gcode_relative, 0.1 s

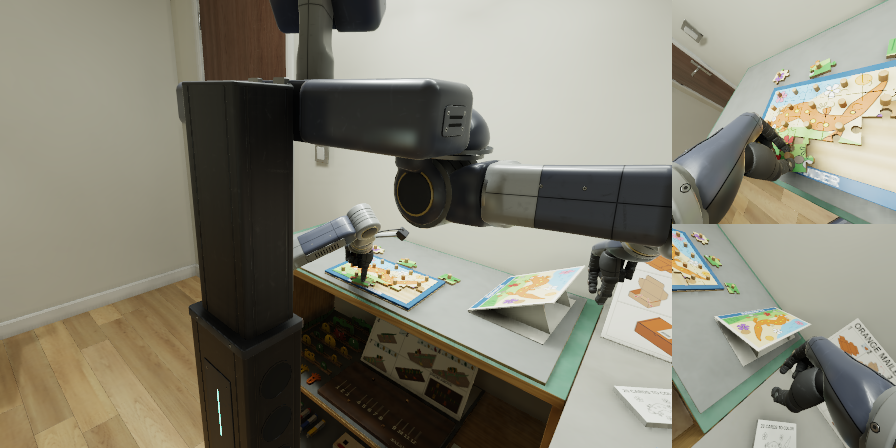R 403 -410 190, 3 2 -100, 91 42 4, 12, tips 15 28 125, 15 66 126, 6 44 74, -10 40 66, -21 39 60. L 355 117 48, 3 2 -100, -76 -65 -4, 1, tips 15 -35 125, 16 -59 127, 6 -44 74, -10 -40 66, -22 -39 59. Base. Camera -398 -443 518, 71 63 -32, 68 -74 4

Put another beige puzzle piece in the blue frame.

T1 G91 G1 X0.0 Y0.0 Z0.0 A0.0 B0.0 C0.0 S11.8
T2 G91 G1 X0.0 Y0.0 Z0.0 A0.0 B0.0 C0.0 S0.0
T2 M100 (thumb) 1.0 -6.7 -2.4
T2 M100 (index) 1.2 6.4 -2.4
T2 M100 (middle) 0.0 0.0 -1.5
T2 M100 (ring) 0.1 0.1 -2.2
T2 M100 (little) 0.4 0.0 -0.9
